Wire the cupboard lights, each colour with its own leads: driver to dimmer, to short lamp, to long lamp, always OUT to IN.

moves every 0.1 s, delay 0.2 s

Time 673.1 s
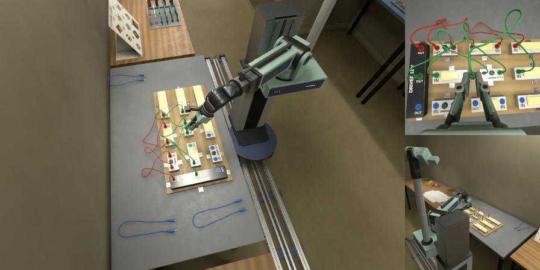C558 R488730404442581494483495598012e540684424

R519550492494504511500
R500538494496503507500
R482526494
R469515493
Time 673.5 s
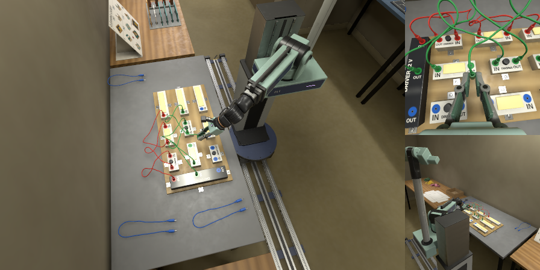C558 R495747400430571492488500599012e552701423

R465507493
R473503495
hold
hold
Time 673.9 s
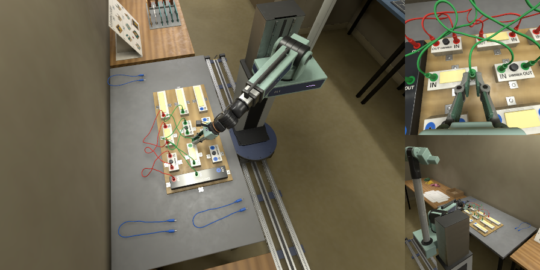C558 R486749399430571492489500599012e543704421

R498500500
hold
hold
R499503500
R499506500
